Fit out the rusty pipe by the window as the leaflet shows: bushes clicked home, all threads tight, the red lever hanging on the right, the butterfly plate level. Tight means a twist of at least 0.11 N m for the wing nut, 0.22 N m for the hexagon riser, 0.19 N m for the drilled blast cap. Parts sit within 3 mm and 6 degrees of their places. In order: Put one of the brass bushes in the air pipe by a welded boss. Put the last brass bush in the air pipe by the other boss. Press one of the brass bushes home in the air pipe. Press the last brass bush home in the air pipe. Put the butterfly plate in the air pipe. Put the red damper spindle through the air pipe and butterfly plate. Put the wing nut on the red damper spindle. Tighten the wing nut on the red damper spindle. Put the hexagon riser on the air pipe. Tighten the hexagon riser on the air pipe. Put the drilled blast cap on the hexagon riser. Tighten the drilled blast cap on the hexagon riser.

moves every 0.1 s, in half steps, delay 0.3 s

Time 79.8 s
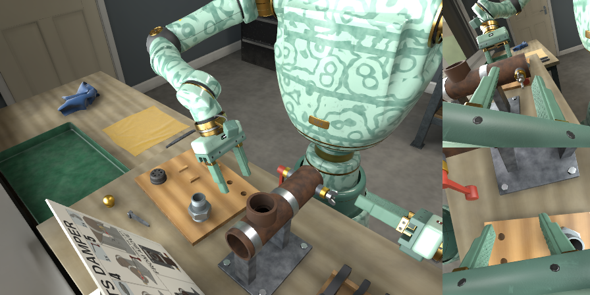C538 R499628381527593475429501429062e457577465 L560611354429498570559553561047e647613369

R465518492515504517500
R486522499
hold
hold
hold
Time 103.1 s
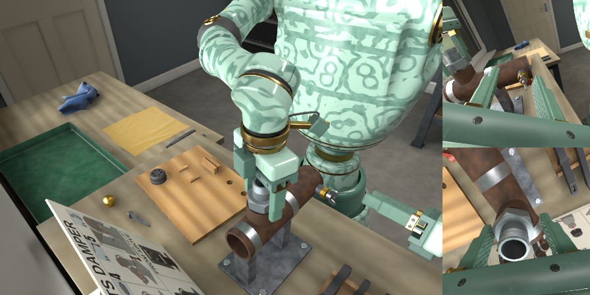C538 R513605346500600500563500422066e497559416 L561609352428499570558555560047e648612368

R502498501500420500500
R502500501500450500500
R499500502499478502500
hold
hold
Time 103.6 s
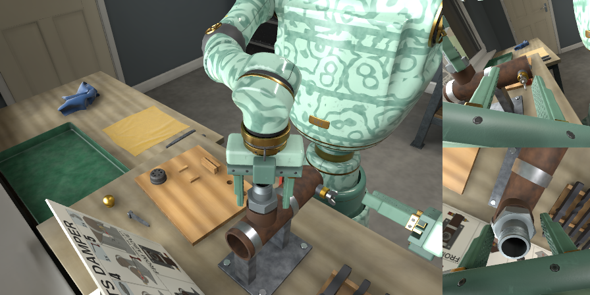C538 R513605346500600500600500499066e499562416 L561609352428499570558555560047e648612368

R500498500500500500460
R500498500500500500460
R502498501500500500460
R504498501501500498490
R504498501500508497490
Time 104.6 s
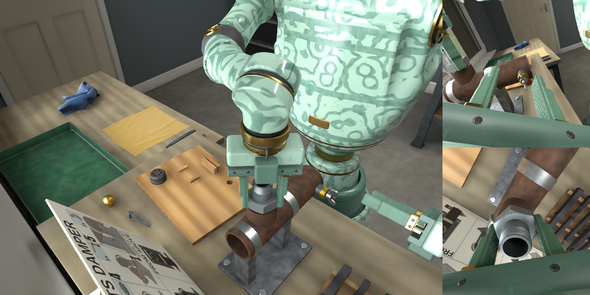C538 R512605346499600500600501491048e499562416 L561609352428499570558555560047e648612368

R507500501500620497500
R508500499498620499500
R508500499497620497500
R510500498497620497500
R508502496497620497500
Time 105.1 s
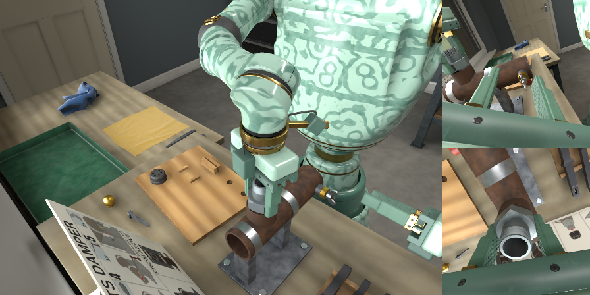C538 R512605347499600501542501409048e497558416 L561609352428499570558555560047e648612368

R509502495497620497500
R509502495497620497500
R508502493497620500500e497478503
R508502493497620500500e499476502
R506502492497620500500e500478500
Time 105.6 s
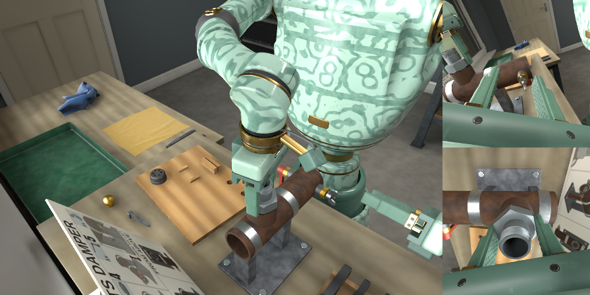C538 R512605347499600501440501420048e496554416 L561608353428499570558555560047e648612368

R505502491497620500500
R505502491497620500500
R503502493497620500500
R502504491499622502500
R501504493499616502500
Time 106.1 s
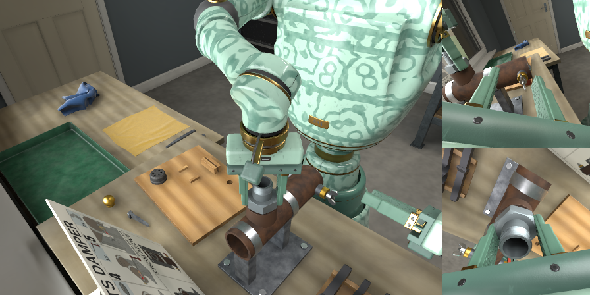C538 R513605347500600501401500515048e496549417 L561608353428499570558555560047e648613368

R501504493499592502500
R499504494499564502500
R499504494499544502500
R498504496499530502500
R498504496499518502500
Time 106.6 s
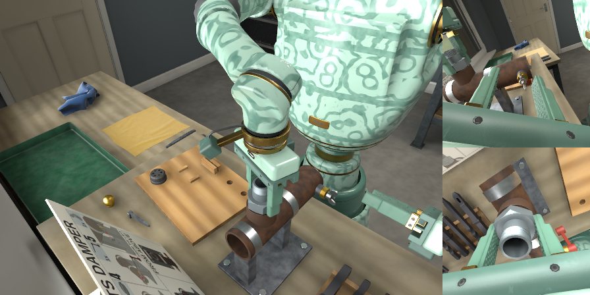C538 R513605347501600501459500591048e497545416 L561608353428499570558555560047e648613368

hold
hold
R500504497499510502518
hold
hold
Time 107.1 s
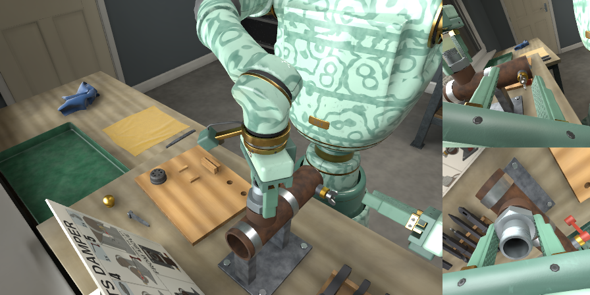C538 R513605347500600500476500597048e497544416 L561608352428499570558555560047e648613368

hold
R500492500
R500472500
R499450502e503464505
R493432512498494499500
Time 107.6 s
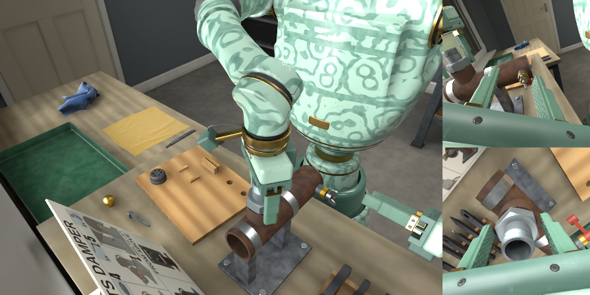C538 R513606346499600500480500598066e497544416 L561609352428499570558555560047e648613368

R484426526497484497500
R462448554493466497500
R442480579489448494490
R429518589488434496500
R426548586490426500500
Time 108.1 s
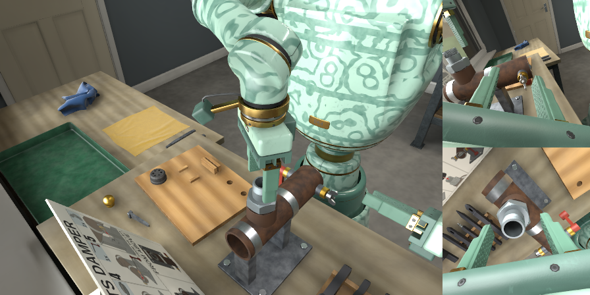C538 R512593348500600499476501597066e494535419 L562609352428499570558555560047e648612368

R426568579492424504500
R426578574492426507500
R424580572494428508500
R423578574495430509500
R421574573500434510500
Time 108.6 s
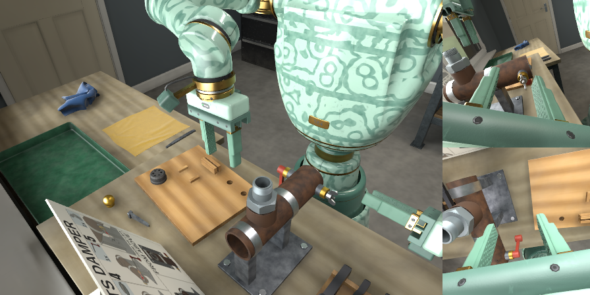C538 R494598369505599490427510567056e466541442 L561609352428499570558555560047e648612368

R421570573502436510500
R417566575505438509500
R414562575505440509500
R414560575508442509500
R418560573509446508500
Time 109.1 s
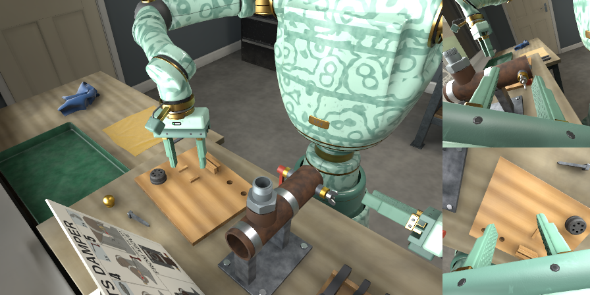C538 R474619388504599490401505511056e454558463 L561609352428499570558555560047e648612368

R432556559508456506500
R451550545506468505500
R473542524505482504500
R491536508
R500520500
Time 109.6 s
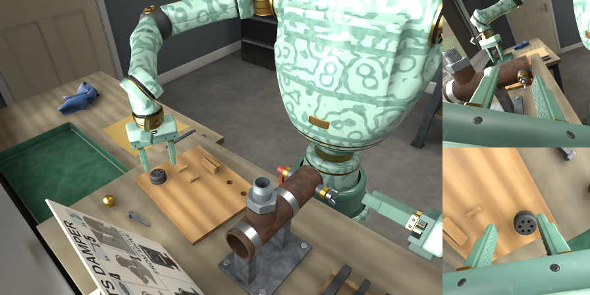C538 R453635407501600498407500463056e452567479 L561609352428499570558555560047e648612368

R500506500500500500500
hold
hold
hold
hold
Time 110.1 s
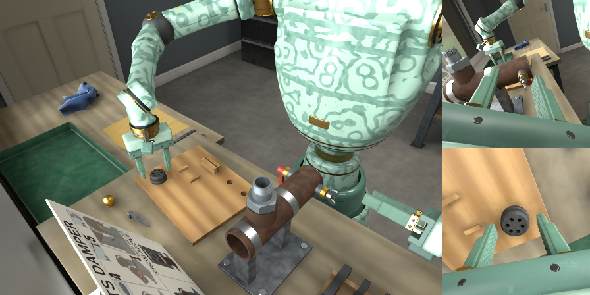C538 R449642410500600500411500455056e452571480 L561609352428499570558555560047e648612368

R503498500
hold
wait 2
R500512503500504500500
R501526506500506500500
R501532506
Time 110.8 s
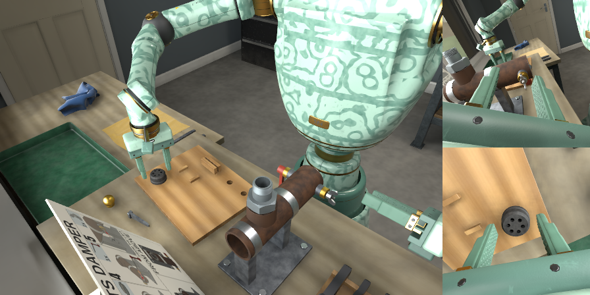C538 R449642410500600500411500455056e452571480 L561609352428499570558555560047e648612368

R502526504500502500500
R502516501
R500508500500502500460
R500502500500500500460
R502500501499500502460
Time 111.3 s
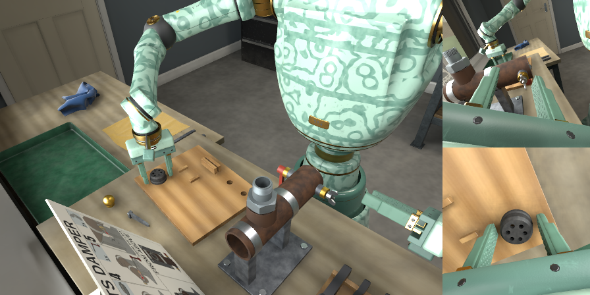C538 R450648411500600500409500458056e453574480 L561609352428499570558555560047e648612368

hold
R502496501
R500480500
R504458495498494499500
R519440477494472498500
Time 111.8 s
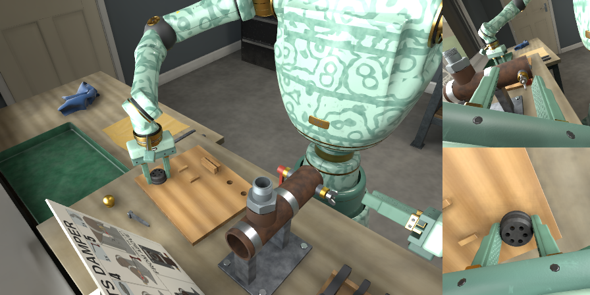C538 R450649411499600500409499458041e453574480 L561609352428499570558555560047e648612368

R538430453490450497500
R551424433487432497500
R560420422483420499500
R565420419482416501500
R567422420481416505500
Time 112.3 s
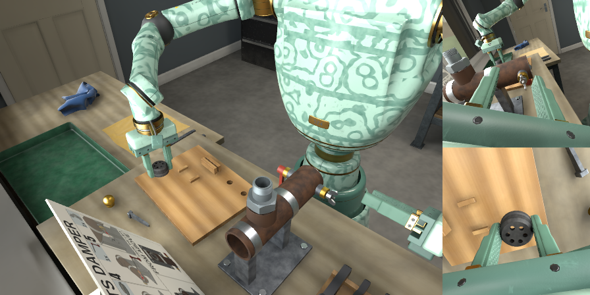C538 R455636404502600495422498437041e452570479 L561609352428499570558555560047e648612368

R565422422482418509500
R564424423484420513500
R566422424487422516500
R568424424491424518500
R573428428497428520500
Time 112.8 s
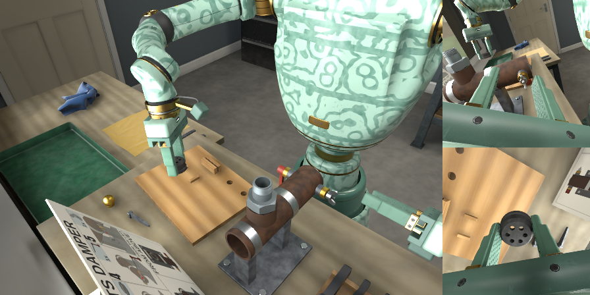C538 R471615383507598483487484402041e454566465 L561609352428499570558555560047e648612368

R576432430501430518500
R584438434506434515500
R587446436512438514500
R586454441514446511500
R580464449514454508500
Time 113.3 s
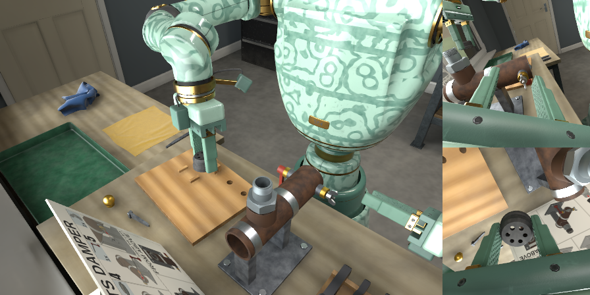C538 R492595361504599485558486420041e469555437 L561609352428499570558555560047e648612368

R567474459513462506500
R551486469510472503500
R531504481506484502500
R513516493502494501500
R503514500500498500500
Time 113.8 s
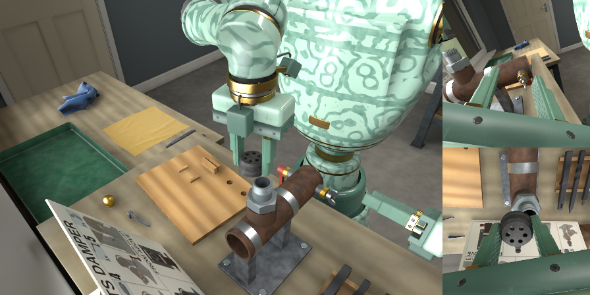C538 R510587349501600498585499447041e489547420 L561609352428499570558555560047e648612368

hold
hold
hold
R498512499
R497524497
R497526497
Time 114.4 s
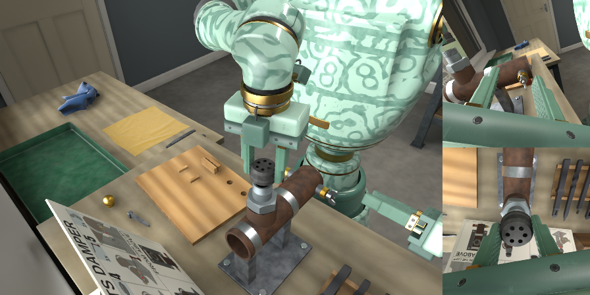C538 R513590347500600500588500452041e496548417 L561609352428499570558555560047e648612368

R500520500500500503500
hold
R500504500499508502500
R500504500500550500500
R500504500500596500500
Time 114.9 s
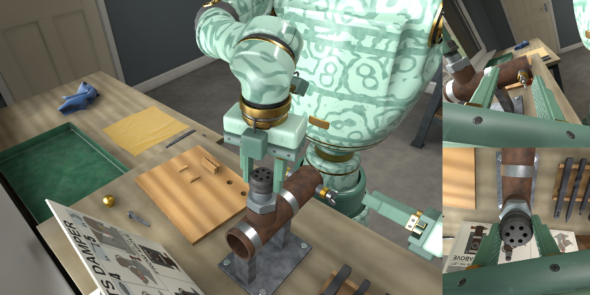C538 R513595347500600501588501452041e497551416 L561609352428499570558555560047e648612368

R500504500499620502500
R500504500499624502500
R500504500500624500500e499476502
R500504500500624500500
R500504500500624500500
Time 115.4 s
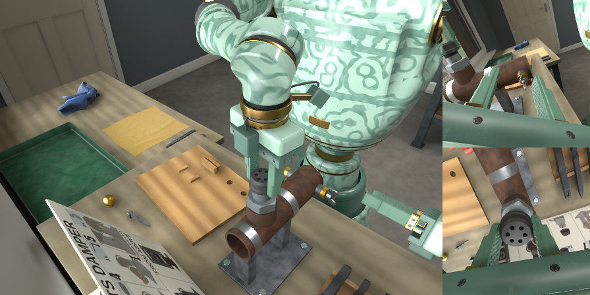C538 R513595347500600500548501412041e497548416 L561609352428499570558555560047e648612368

R500504500500624500500
R500504500500624500500
R499504502500624500500e503476503
R499504502499624502500
R499504502499624502500
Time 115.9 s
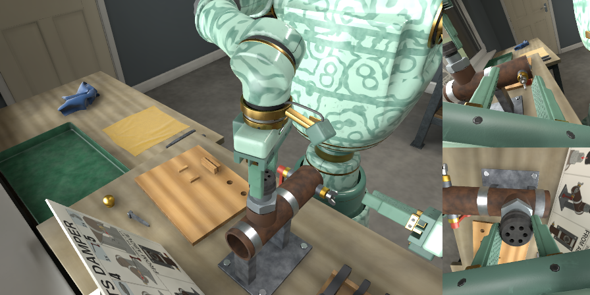C538 R513594346500600500434500425041e497542417 L561609352428499570558555560047e648613368

R499504502500626500500e500498500
R499502502500624500500
R497502503499624502500e494504501
R497502503500624500500
R497502503500624500500e500500497
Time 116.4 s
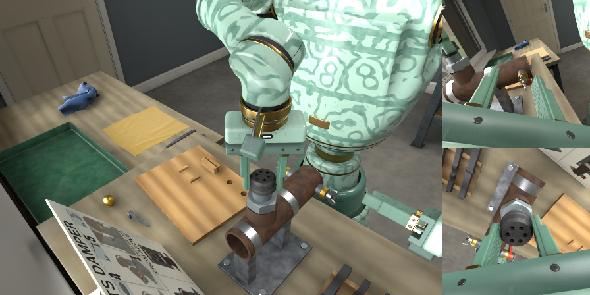C538 R513594346500600500401500516041e498538417 L561609352428499570558555560047e648613368

R497502503500624500500e498502499
R499502504500624500500
R499502504500616500500
R500502503502574501500
hold
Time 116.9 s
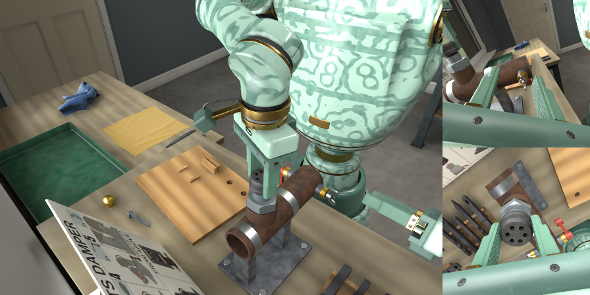C538 R512595347500600500471500596041e497538417 L561609352428499570558555560047e648612368

hold
R499502502500500500500
hold
hold
R499502502502500501515
hold
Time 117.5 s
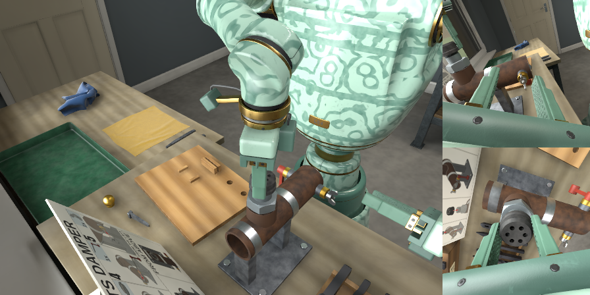C538 R512595347500600500526500597041e498536418 L561609352428499570558555560047e648612368

R500502503500500500500
hold
R502498501500492500500
R501498498500454500500
R504498498500410500500
R503498500500388500500
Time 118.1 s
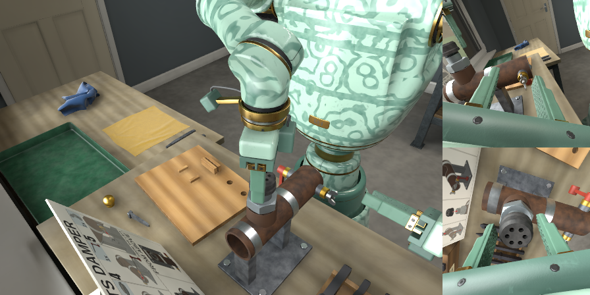C538 R512595347500600500526500597056e498536417 L561609352428499570558555560047e648612368

R502500501500386500500
R500500500500386500500
R500500500500386500500
R500500500500384500500
R499498502500384500500
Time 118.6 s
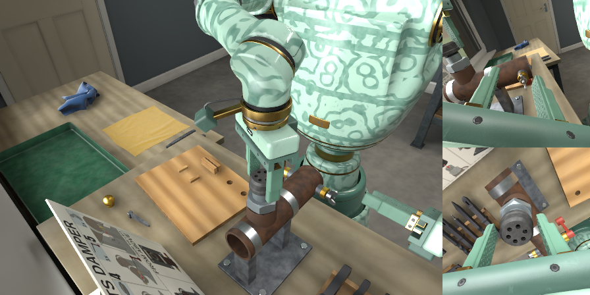C538 R513595347500600500454499589056e497540417 L561609352428499570558555560047e648612368

R499498502500386500500
R502500501500386500500
R502500501500386500500
R500498500499386502500
R500498500499384502500
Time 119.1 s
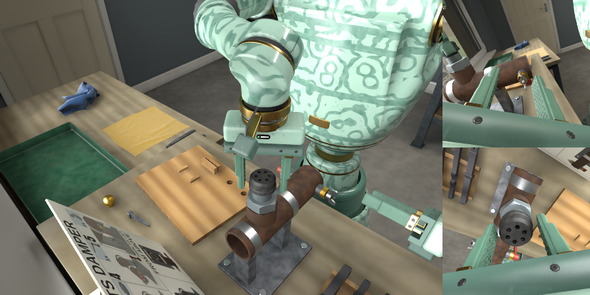C538 R512595347500600500400500504056e496546417 L561609352428499570558555560047e648612368

R502498501500384503500
R502500501502386501500
R502500501500386500500e503512497
R500500500500386500500
R499498502499386502500
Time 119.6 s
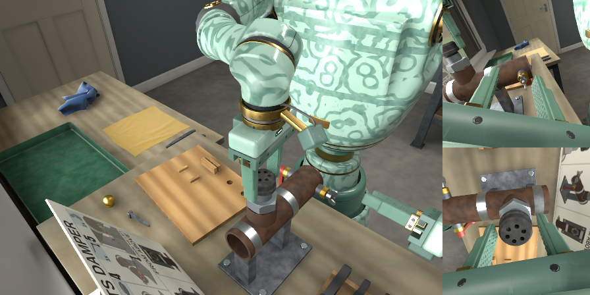C538 R512595347500600500447500416056e497551416 L561609352428499570558555560047e648612368

R500498500499384502500
R500500500500384500500
R500500500500386500500
R502500501500386500500
R500498500499386502500e500502500
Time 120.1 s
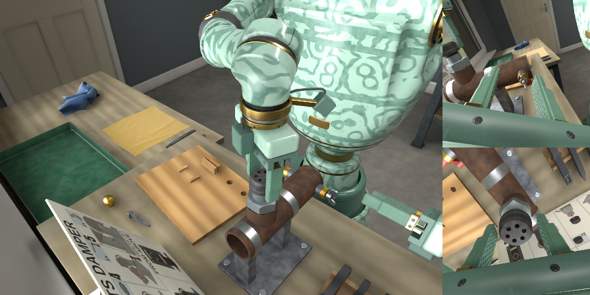C538 R512595347500600500555500417056e499556415 L561609352428499570558555560047e648612368

R502498501499388502500
R499498502500408500500e497496500
R500500503500434500500
R499500502500464500500
hold
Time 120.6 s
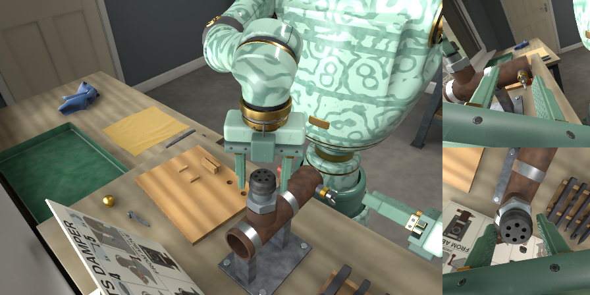C538 R513595346499600500600501495056e500558415 L561609352428499570558555560047e648613368

hold
hold
R502498501500500500460
R502498501500500500460
R500498500500500500460
R500500500499500502490
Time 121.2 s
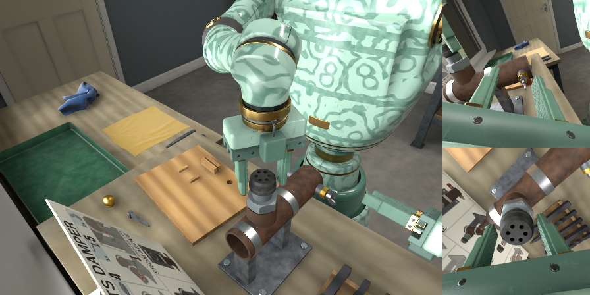C538 R512595347500600500597500526056e500558415 L561609352428499570558555560047e648613368

R500500500499526502490
R500500500500570500490
R500500500500602500500
R500500500500612500500
R500500500500614500500
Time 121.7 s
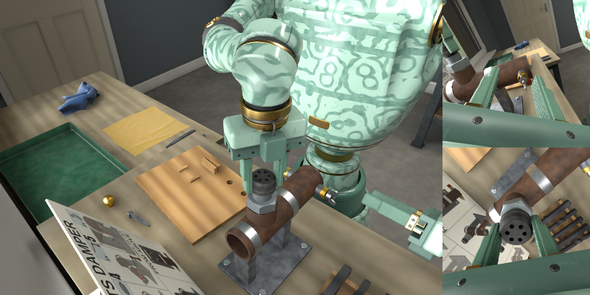C538 R513595347500600500598500520041e500558415 L561609352428499570558555560047e648613368

R500500500500614500500
R502500501500614500500e492478504
R502502501500614500500
R502502501500614500500
R502502501500614500500
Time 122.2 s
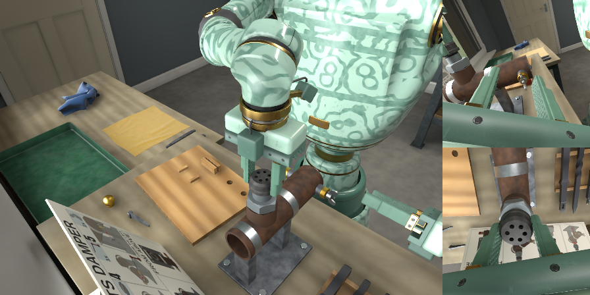C538 R512595347499600500571501429041e498554416 L561609352428499570558555560047e648613368

R503502500500614500500
R503502500500614500500
R503502500498614499500
R501502498500614500500
R501502498500614500500
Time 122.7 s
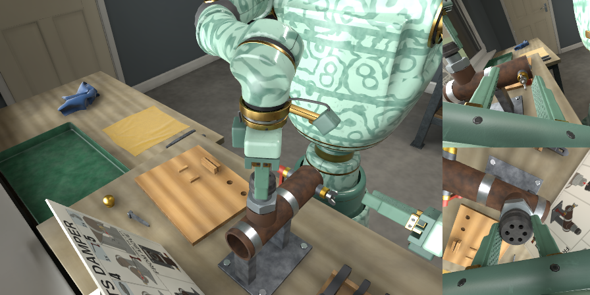C538 R512595347499600501475500403041e497548416 L561609352428499570558555560047e648613368

R501504498499614502500e501476506
R501504498499614502500
R501504498499614502500
R500504500499614502500
R500504500499614502500
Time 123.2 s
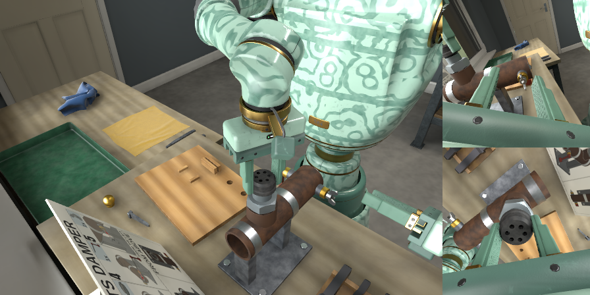C538 R512595347500600501404500472041e497543417 L561608352428499570558555560047e648612368

R498504499499614502500
R498504499499614502500
R498504499499614502500e498504499
R498504499499614502500
R498504499499614502500
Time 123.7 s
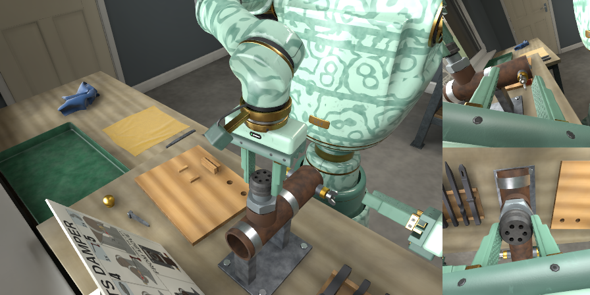C538 R513595347500600500427500569041e497538417 L561609352428499570558555560047e648612368

R499506502500614503500
R499506502502588501500
R499504502500544500500
hold
hold
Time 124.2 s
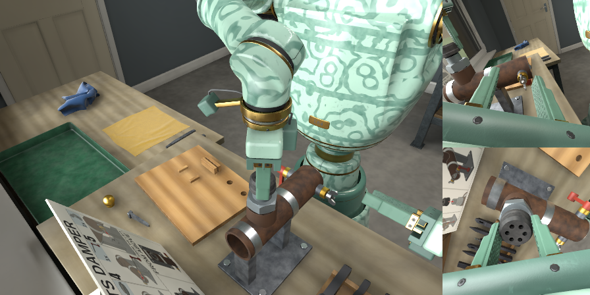C538 R513595347500600500523500597041e498536417 L562608352428499570558555560047e648613368

hold
R499504502502500501515
hold
hold
hold
